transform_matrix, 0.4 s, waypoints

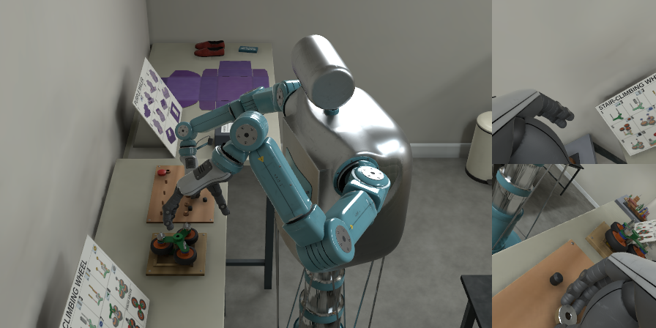R 305 -485 16, 0 0 -100, 17 98 0, 21, tips 15 27 124, 24 63 125, 7 64 125. L 464 328 592, 0 0 -100, -100 0 0, 96, tips 15 12 123, 21 -106 124, 4 -106 125. Base. Camera 668 1327 1437, -24 -78 -58, -96 29 0
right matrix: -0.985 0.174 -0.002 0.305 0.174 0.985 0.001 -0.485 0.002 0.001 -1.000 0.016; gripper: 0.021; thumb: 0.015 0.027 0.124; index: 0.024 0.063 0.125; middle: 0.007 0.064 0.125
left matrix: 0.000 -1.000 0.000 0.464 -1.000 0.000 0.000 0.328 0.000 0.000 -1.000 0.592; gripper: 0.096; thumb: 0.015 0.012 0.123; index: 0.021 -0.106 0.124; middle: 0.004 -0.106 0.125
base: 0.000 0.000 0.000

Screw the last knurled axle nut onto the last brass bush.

right matrix: -0.985 0.175 -0.001 0.305 0.175 0.985 0.002 -0.485 0.001 0.002 -1.000 0.023; gripper: 0.004; thumb: 0.017 0.047 0.118; index: 0.022 0.053 0.122; middle: 0.006 0.056 0.122
